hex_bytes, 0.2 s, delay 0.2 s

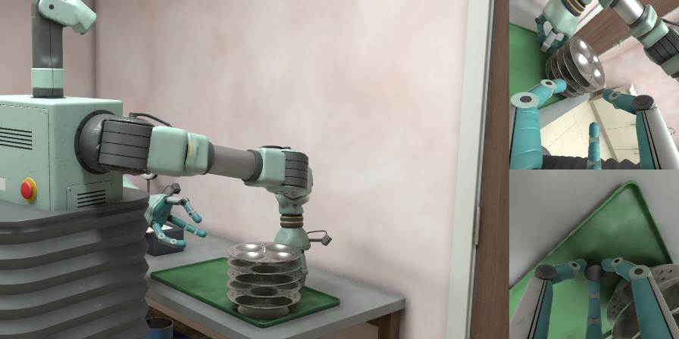R 109 561 1698, 3 99 -14, -49 -10 -87, 26, tips 0 -21 146, 18 10 146, -18 11 146. L -140 400 1634, 87 27 -40, 23 -96 -15, 72, tips 0 23 147, 47 -27 147, -47 -27 146. Base. Camera 594, 0 15 99, 100 -2 0

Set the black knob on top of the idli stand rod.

8378415E6800800800EE28008008008008008008008008008008008008008008007EF800800800800800800800800800800800800
